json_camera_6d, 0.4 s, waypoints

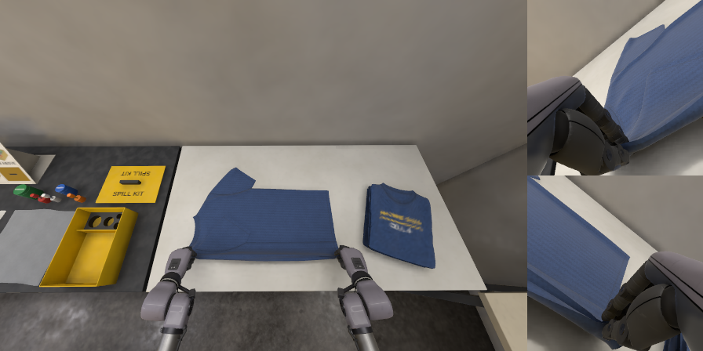R 312 335 735, 0 30 95, 0 -95 30, 0, tips 13 38 125, 21 52 126, 5 52 126, -11 48 122, -28 48 110. L -294 338 735, 0 30 95, 0 95 -30, 0, tips 14 -36 125, 21 -51 126, 5 -51 126, -11 -48 122, -28 -49 110. Base. Head 0 63. Camera 885, 0 -45 -89
{"right": {"position": [0.312, 0.335, 0.735], "rotation": [-1.000, 0.003, -0.005, -0.004, -0.954, 0.301], "gripper": 0.000, "thumb": [0.013, 0.038, 0.125], "index": [0.021, 0.052, 0.126], "middle": [0.005, 0.052, 0.126], "ring": [-0.011, 0.048, 0.122], "little": [-0.028, 0.048, 0.110]}, "left": {"position": [-0.294, 0.338, 0.735], "rotation": [1.000, 0.000, 0.000, 0.000, 0.954, -0.298], "gripper": 0.000, "thumb": [0.014, -0.036, 0.125], "index": [0.021, -0.051, 0.126], "middle": [0.005, -0.051, 0.126], "ring": [-0.011, -0.048, 0.122], "little": [-0.028, -0.049, 0.110]}, "base": [0.000, 0.000, 0.000], "head": [0.002, 1.101]}

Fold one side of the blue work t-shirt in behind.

{"right": {"position": [0.312, 0.376, 0.747], "rotation": [-1.000, 0.002, -0.004, -0.003, -0.950, 0.312], "gripper": 0.000, "thumb": [0.021, 0.083, 0.099], "index": [0.019, 0.025, 0.112], "middle": [0.005, 0.037, 0.118], "ring": [-0.011, 0.046, 0.121], "little": [-0.029, 0.048, 0.110]}, "left": {"position": [-0.294, 0.379, 0.747], "rotation": [1.000, 0.000, 0.000, 0.000, 0.951, -0.310], "gripper": 0.000, "thumb": [0.021, -0.081, 0.099], "index": [0.019, -0.025, 0.112], "middle": [0.005, -0.038, 0.119], "ring": [-0.010, -0.047, 0.122], "little": [-0.029, -0.050, 0.110]}, "base": [0.000, 0.000, 0.000], "head": [0.001, 1.101]}
